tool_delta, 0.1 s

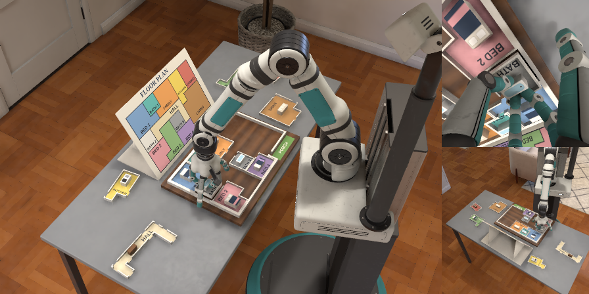R -49 1437 1118, 0 100 1, -86 0 51, 17, tips 0 -17 147, 89 -29 145, 10 13 147, -9 13 147, -89 -29 145. Base. Camera 1505, 0 75 67, 100 0 0

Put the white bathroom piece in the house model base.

R498500500500500500485t500511494i500500500m499491496r501491496l500500500 B500500500
